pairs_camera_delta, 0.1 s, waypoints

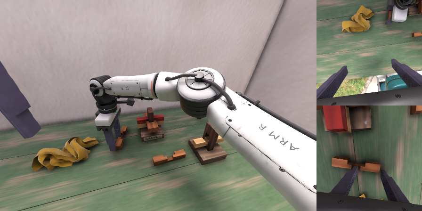R -192 160 477, -3 87 49, 4 49 -87, 67. L -280 46 159, 0 87 49, 97 -13 22, 128. Base. Camera 401, 0 -87 -49

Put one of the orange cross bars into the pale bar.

R: position x=+0 y=+2 z=+1 grip=-40 | L: position x=+0 y=+0 z=+0 | base forward=+0 left=+0 turn_left=+0.0
